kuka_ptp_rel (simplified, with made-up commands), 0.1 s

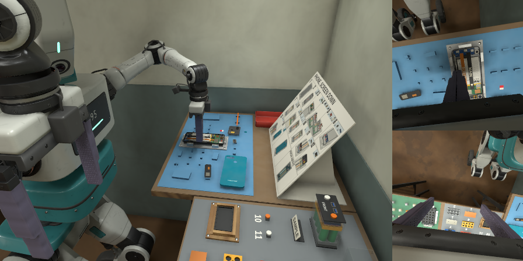R joints 10 134 22 108 -37 101 -152, 292 -330 285, 0 0 -100, 0 100 0, 128. L joints 119 64 -116 118 -79 85 -132, 393 294 35, 0 0 -100, 4 100 0, 0. Torso joints 247. Base. Camera 522 -582 568, -14 86 -49, 99 14 -3

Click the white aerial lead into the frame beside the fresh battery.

L: GRIP(8.1)
